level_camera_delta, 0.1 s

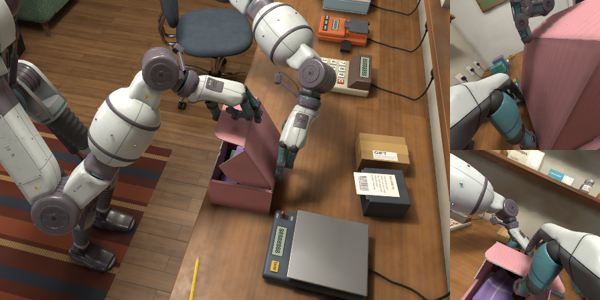R 38 742 763, 32 94 11, 93 -29 -23, 50, tips 21 10 153, 21 106 154, 9 54 93. L 162 890 744, -16 98 -7, 23 11 97, 63, tips 21 -1 153, 21 -115 155, 9 -54 91. Base. Camera 1743, 0 75 66, 100 0 0

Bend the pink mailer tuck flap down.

R501500499499500501499t500501500i500500500m500500500 L500500500500500500501t500500500i501500500m500500500 B500500500
